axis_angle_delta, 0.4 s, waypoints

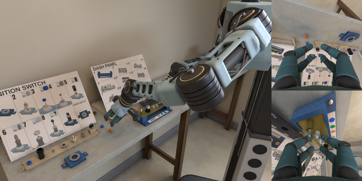R 397 -104 891, 41 35 -84, -65 76 0, 20, tips 18 -18 131, 19 19 130, -19 15 131, -19 -15 131. L 542 241 952, 52 -14 -84, 26 96 0, 19, tips 19 18 131, 19 -18 131, -19 -17 131, -19 18 131. Base. Camera 231 910 1454, 26 -86 -44, -96 -29 1

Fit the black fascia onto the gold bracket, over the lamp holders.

right position: 0.0 0.0 2.0; gripper: 1.9; thumb: 0.0 -0.1 0.0; index: 0.0 -0.1 0.1; middle: 0.0 0.2 0.0; ring: 0.0 -0.2 0.0
left position: 0.0 0.0 0.0; thumb: -0.1 0.0 -0.1; index: 0.0 0.0 0.0; middle: 0.0 0.0 0.0; ring: 0.0 0.0 0.0
base: 0.0 0.0 0.0
